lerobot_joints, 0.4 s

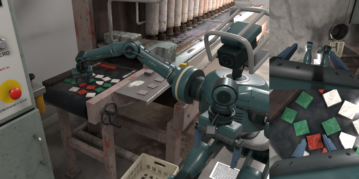R joints -33 129 -43 50 -29 57 58, 273 -818 815, -14 -41 -90, -95 32 0, 57. L joints 129 36 -100 102 -57 97 -115, 395 133 930, 0 0 -100, 0 -100 0, 110. Torso joints 153. Base. Camera 955 395 1433, -61 -66 -44, -73 68 -2
{"right_j1.pos": -32.8, "right_j2.pos": 128.9, "right_j3.pos": -43.2, "right_j4.pos": 49.9, "right_j5.pos": -29.0, "right_j6.pos": 57.0, "right_j7.pos": 57.9, "right_grip.pos": 51, "left_j1.pos": 128.9, "left_j2.pos": 35.9, "left_j3.pos": -99.8, "left_j4.pos": 102.0, "left_j5.pos": -56.6, "left_j6.pos": 96.9, "left_j7.pos": -114.6, "left_grip.pos": 100, "t1.pos": 153.4, "forward.pos": 0.0, "left.pos": 0.0, "turn_left.pos": 0.0}

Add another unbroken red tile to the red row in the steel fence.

{"right_j1.pos": -32.9, "right_j2.pos": 128.8, "right_j3.pos": -43.2, "right_j4.pos": 50.1, "right_j5.pos": -29.0, "right_j6.pos": 56.7, "right_j7.pos": 58.0, "right_grip.pos": 39, "left_j1.pos": 128.9, "left_j2.pos": 35.8, "left_j3.pos": -99.8, "left_j4.pos": 101.9, "left_j5.pos": -56.6, "left_j6.pos": 96.9, "left_j7.pos": -114.6, "left_grip.pos": 100, "t1.pos": 153.2, "forward.pos": 0.0, "left.pos": 0.0, "turn_left.pos": 0.0}
